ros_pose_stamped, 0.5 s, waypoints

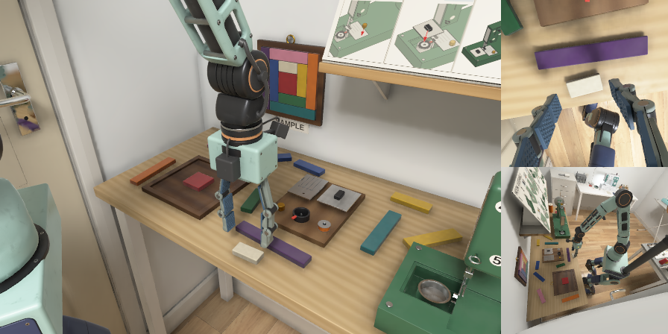R 395 34 828, 1 1 -100, 52 -85 0, 70. Base. Camera 202 -432 1248, 35 79 -51, 91 -42 -3
pose: {position: {x: 0.3954, y: 0.0341, z: 0.8280}, orientation: {x: -0.962, y: -0.272, z: -0.004, w: 0.002}}
gripper: {position: 0.0698}
base: {forward: 0.0000, left: 0.0000, turn_left: 0.000}

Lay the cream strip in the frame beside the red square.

pose: {position: {x: 0.3940, y: 0.0334, z: 0.7872}, orientation: {x: -0.961, y: -0.276, z: -0.003, w: 0.002}}
base: {forward: 0.0001, left: -0.0001, turn_left: 0.000}
